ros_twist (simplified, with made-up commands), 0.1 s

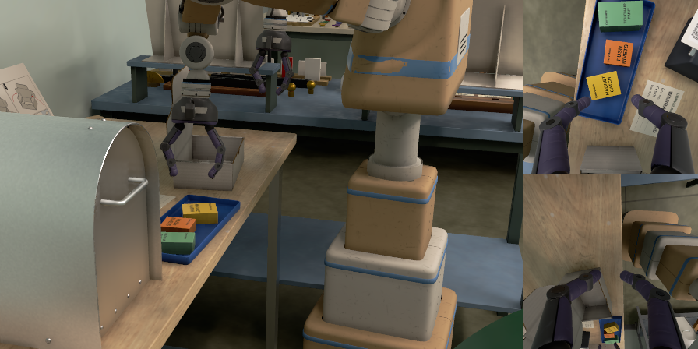R 358 -128 176, 0 14 -99, -100 0 0, 28, tips 0 -23 146, 0 22 147. L 353 348 104, -4 20 -98, 94 34 3, 61, tips 0 39 146, 0 -38 146. Base. Camera -249 1589 580, 32 -89 -33, -94 -35 2

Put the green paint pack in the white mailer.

right_twist: {linear: {x: 0.000, y: 0.000, z: 0.000}, angular: {x: 0.00, y: 0.00, z: 0.00}}
right_gripper: {position: 0.028}
right_thumb: {thumb_x: 0.000, thumb_y: 0.000, thumb_z: 0.000}
right_index: {index_x: 0.000, index_y: 0.000, index_z: 0.000}
left_twist: {linear: {x: -0.027, y: 0.157, z: -0.006}, angular: {x: -0.31, y: -0.19, z: 1.67}}
left_gripper: {position: 0.061}
left_thumb: {thumb_x: 0.000, thumb_y: 0.000, thumb_z: 0.000}
left_index: {index_x: 0.000, index_y: 0.000, index_z: 0.000}
cmd_vel: {linear: {x: 0.000, y: 0.000}, angular: {z: 0.00}}
